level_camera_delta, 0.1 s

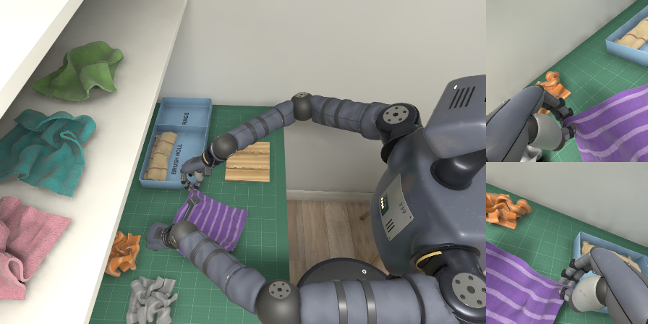R -170 971 673, -6 98 -20, -96 0 29, 0, tips 16 42 123, 23 55 125, 6 54 125, -10 43 56, -22 42 51. L -228 972 483, 6 98 20, 95 0 -30, 0, tips 15 -41 123, 23 -54 125, 6 -55 124, -10 -43 56, -22 -42 51. Base. Camera 1840, 0 78 63, 100 0 0

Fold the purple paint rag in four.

R495502501500500500500t500507497i499497499m500497499r500500500l500500500 L495503501500500500500t501493498i499503498m500502499r500500500l500500500 B500500500
